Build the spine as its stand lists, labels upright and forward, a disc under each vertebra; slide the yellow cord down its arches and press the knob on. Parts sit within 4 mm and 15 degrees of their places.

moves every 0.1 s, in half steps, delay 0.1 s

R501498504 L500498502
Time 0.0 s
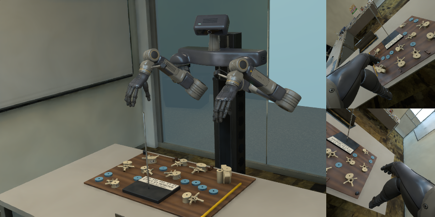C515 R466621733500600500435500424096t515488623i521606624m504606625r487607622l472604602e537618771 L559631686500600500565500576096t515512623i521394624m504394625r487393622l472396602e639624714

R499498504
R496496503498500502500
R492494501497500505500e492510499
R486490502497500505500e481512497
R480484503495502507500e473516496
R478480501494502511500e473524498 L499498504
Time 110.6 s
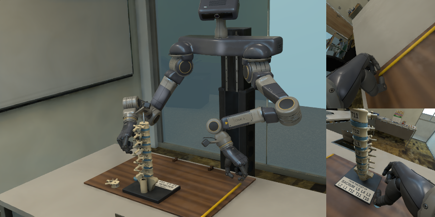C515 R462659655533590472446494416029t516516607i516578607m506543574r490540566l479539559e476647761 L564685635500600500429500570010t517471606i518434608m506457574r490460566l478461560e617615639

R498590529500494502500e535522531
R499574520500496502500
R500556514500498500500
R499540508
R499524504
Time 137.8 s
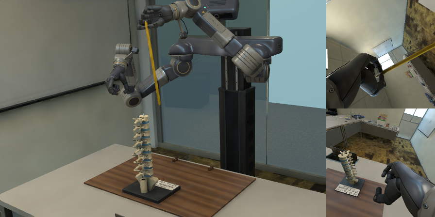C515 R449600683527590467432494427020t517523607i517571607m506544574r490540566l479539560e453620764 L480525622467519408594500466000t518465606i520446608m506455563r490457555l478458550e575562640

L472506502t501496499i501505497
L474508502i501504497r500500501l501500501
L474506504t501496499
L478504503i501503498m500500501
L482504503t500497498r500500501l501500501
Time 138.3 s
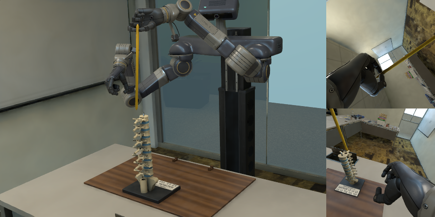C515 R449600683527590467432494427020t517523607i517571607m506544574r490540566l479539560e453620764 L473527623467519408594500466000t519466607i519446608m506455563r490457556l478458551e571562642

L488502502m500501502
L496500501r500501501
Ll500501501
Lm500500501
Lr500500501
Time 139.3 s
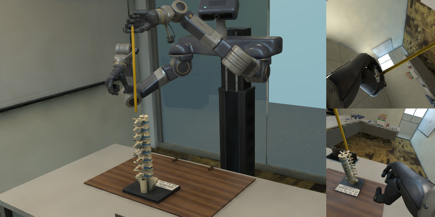C515 R449600683527590467432494427020t517523607i517571607m506544574r490540566l479539560e453620764 L469528623466519408594500466000t519465607i519446608m506456565r490458558l478459553e568562643

L510502498l500499499
L510504496498500500500
L510506496
L510506496
L508506499
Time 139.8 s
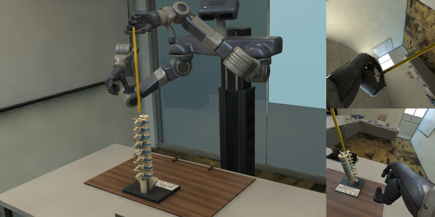C515 R449600683527590467432494427020t517523607i517571607m506544574r490540566l479539560e453620764 L471529622466518408594500466000t519465606i520446608m506455563r490457557l478458551e570564642

L508504499498500500500
L508502499
L508502499
hold
hold
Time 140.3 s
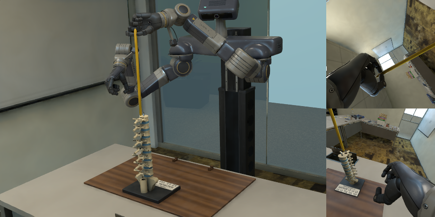C515 R449600683527590467432494427020t517523607i517571607m506544574r490540566l479539560e453620764 L472530621466517407594500466000t519465606i520446608m506455563r490457557l478458551e571565641

hold
hold
L502500500
hold
L500500500
hold
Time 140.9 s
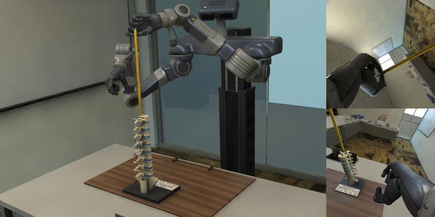C515 R449600683527590467432494427020t517523607i517571607m506544574r490540566l479539560e453620764 L471530621466517407594500466000t519465606i520446608m506455563r490457557l478458551e571565641

L500500500
L498500500
L498500500
hold
L502498500
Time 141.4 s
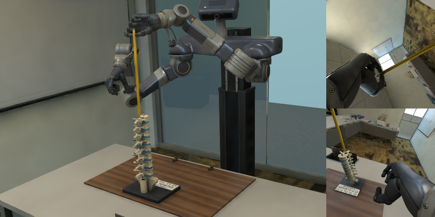C515 R449600683527590467432494427020t517523607i517571607m506544574r490540566l479539560e453620764 L470531621466517407594500466000t519465606i520446608m506455563r490457557l478458551e570565641

L502498500
hold
L502500502
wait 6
L504500501
L504504501
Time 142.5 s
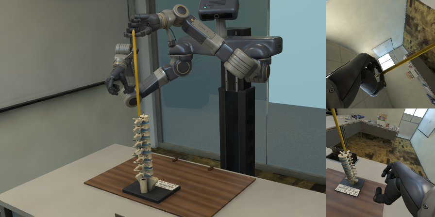C515 R449600683527590467432494427020t517523607i517571607m506544574r490540566l479539560e453620764 L470531621466517407594500466000t519465606i520446608m506455563r490457557l478458551e570565641

L504510501t499494497m500500499r500500499
L504514501
L504514499e507508495
L504514499e507506495
L504514501
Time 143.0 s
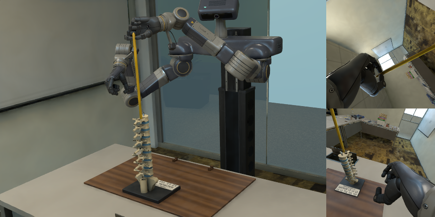C515 R449600683527590467432494427020t517523607i517571607m506544574r490540566l479539560e453620764 L470534621466517407594500466000t518465606i520446608m506455563r490457556l478458551e571567640

L502518502
L502520500
hold
L502506500
hold
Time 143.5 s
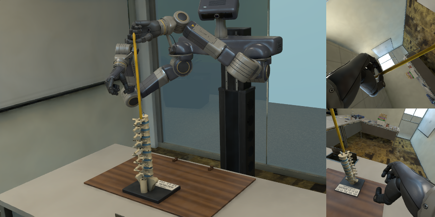C515 R449600683527590467432494427020t517523607i517571607m506544574r490540566l479539560e453620764 L470537621466517407594500466000t516465606i519446608m506455562r490457556l478458551e572569639

hold
L502500500t502495498
L502498500
L502492500
L504488501
L505484503
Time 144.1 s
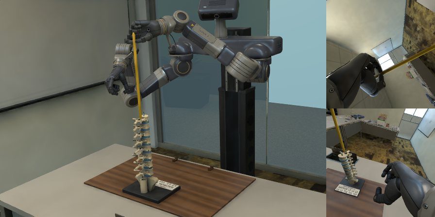C515 R449600683527590467432494427020t517523607i517571607m506544574r490540566l479539560e453620764 L470536621467518407594499466000t517465606i520446608m506455562r490457556l478458551e572568640

L505484503
L502488502
L502492500
hold
L504496501
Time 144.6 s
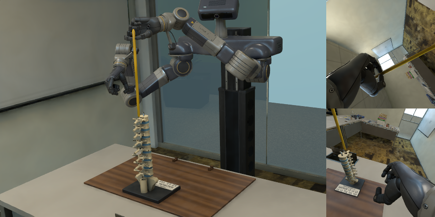C515 R449600683527590467432494427020t517523607i517571607m506544574r490540566l479539560e453620764 L470534621466518407594499466000t517465606i520446608m506455562r490457556l478458551e571567640

hold
hold
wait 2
Lt502494498i500505498
L502500502
hold
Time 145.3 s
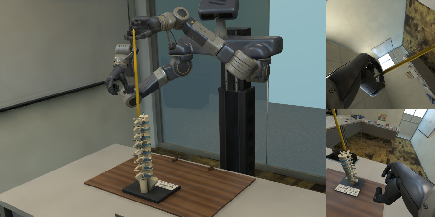C515 R449600683527590467432494427020t517523607i517571607m506544574r490540566l479539560e453620764 L470533621466517407594500466000t517465606i519446608m506455562r490457556l478458551e571566640

L503500504
L505500503502500500500
L505500503
L503500504
L503500506502500500500
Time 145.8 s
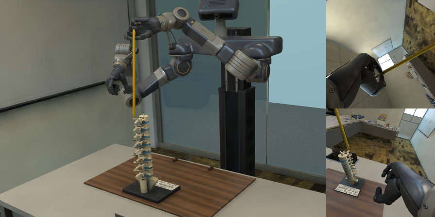C515 R449600683527590467432494427020t517523607i517571607m506544574r490540566l479539560e453620764 L470534621466518408594500466000t518465607i519446609m506455562r490457556l478458551e571566640

hold
L503498504
hold
hold
hold
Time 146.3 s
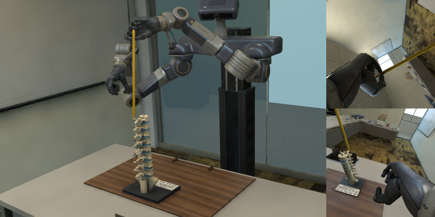C515 R449600683527590467432494427020t517523607i517571607m506544574r490540566l479539560e453620764 L470534622466519408594500466000t518465607i519446609m506455562r490457556l478458551e570566641

hold
L506500501502500500500
L508500499
L510498498502500500500
L512498498502500500500
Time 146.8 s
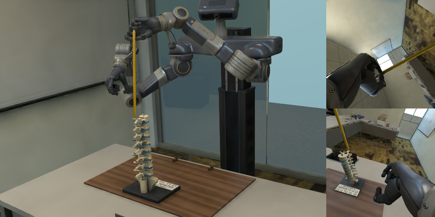C515 R449600683527590467432494427020t517523607i517571607m506544574r490540566l479539560e453620764 L470534622467520408594500466000t518465607i519446609m506455562r490457556l478458551e571566640

L512498498504500499500
L512500498
L512498500502500500500
L510498500504500499500
L510498498
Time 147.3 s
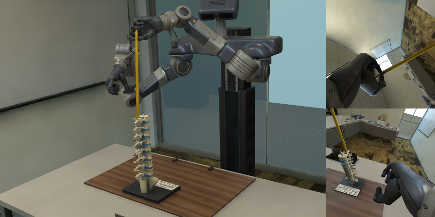C515 R449600683527590467432494427020t517523607i517571607m506544574r490540566l479539560e453620764 L473534621467523409594500466000t518465607i519446609m506455562r490457556l478458551e572566640

L508500499
L506500499
hold
L504498501
hold
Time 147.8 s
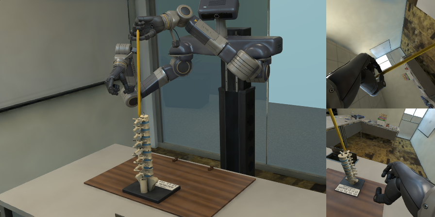C515 R449600683527590467432494427020t517523607i517571607m506544574r490540566l479539560e453620764 L474535621467524409594500466000t518465607i519446609m506455562r490457556l478458551e573566640

hold
hold
hold
hold
L505498503
hold
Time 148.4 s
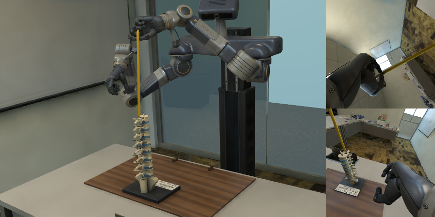C515 R449600683527590467432494427020t517523607i517571607m506544574r490540566l479539560e453620764 L474534621467524409594500466000t518465607i519446609m506455562r490457556l478458551e573566640

L505498503
hold
L504500501
L502506502
L502510502
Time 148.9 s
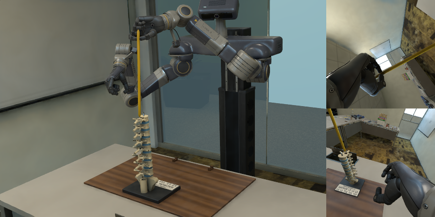C515 R449600683527590467432494427020t517523607i517571607m506544574r490540566l479539560e453620764 L474535621467524409594500466000t518465607i519446609m506455562r490457556l478458551e573567639

L504512501
L504514501
L502516502
L502514502
L504514501
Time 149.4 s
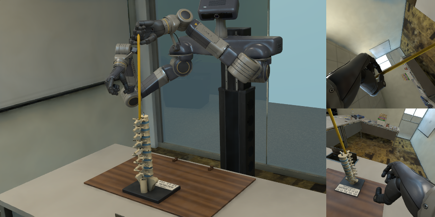C515 R449600683527590467432494427020t517523607i517571607m506544574r490540566l479539560e453620764 L474539621467524409594500466000t518465607i519446609m506455562r490457556l478458551e573570638

L504514501e504502497
hold
hold
hold
L502508502
